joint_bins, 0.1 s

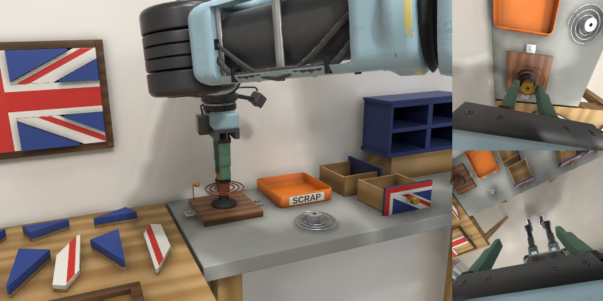R joints 131 0 -66 90 -72 113 -83, 361 59 376, 0 0 -100, 0 -100 0, 110. L joints 106 45 -86 65 86 -86 -67, 609 388 86, 0 -1 -100, -100 -5 0, 34. Torso joints 434. Camera -129 503 317, 96 -16 -25, -17 -98 -4

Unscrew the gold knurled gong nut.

128 128 128 128 128 128 128 255 129 129 125 129 129 129 91 78 128
